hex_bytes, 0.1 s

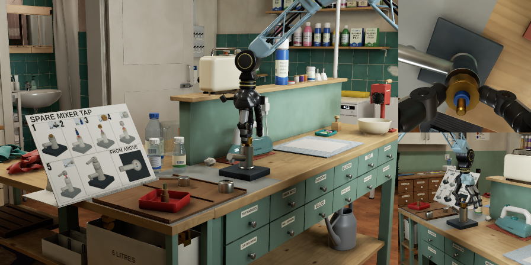R 176 336 1862, 0 100 0, 31 0 95, 34, tips 0 -33 175, 30 95 176, 0 25 177, -30 95 176. Camera 482, 0 17 99, 100 0 0

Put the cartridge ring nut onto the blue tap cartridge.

7F97FE801804809A56DF8800800800800800800800800800800800800
